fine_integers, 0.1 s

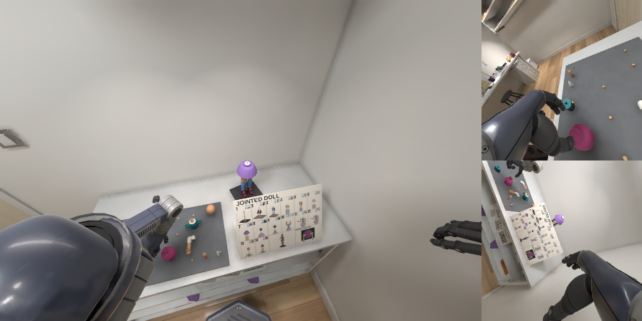R 358 -363 495, 30 -17 -94, 51 86 0, 96, tips 15 -12 123, 21 106 124, 4 106 125, -13 107 122, -28 104 102. L 217 447 125, 0 0 -100, 89 -46 0, 52, tips 15 -13 124, 23 -80 125, 6 -80 125, -10 -40 66, -21 -39 59. Base. Camera 109 30 849, 69 27 -68, 36 -93 0
35830,-36279,49452,7346,27039,-1240,9600,1495,-1205,12306,2111,10565,12424,396,10632,12532,-1254,10668,12163,-2814,10436,10223,21696,44667,12532,26837,16322,87,5176,1520,-1325,12418,2347,-7999,12516,630,-8003,12500,-996,-4038,6623,-2108,-3932,5931,0,0,0

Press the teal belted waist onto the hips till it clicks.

35838,-36286,49466,7346,27036,-1244,9600,1492,-1200,12307,2113,10562,12425,393,10631,12533,-1256,10666,12164,-2815,10434,10224,17700,46469,10559,25509,18339,-10,5161,1532,-1293,12421,2345,-8018,12517,633,-8024,12497,-1013,-4032,6555,-2141,-3929,5862,-11,-11,-1
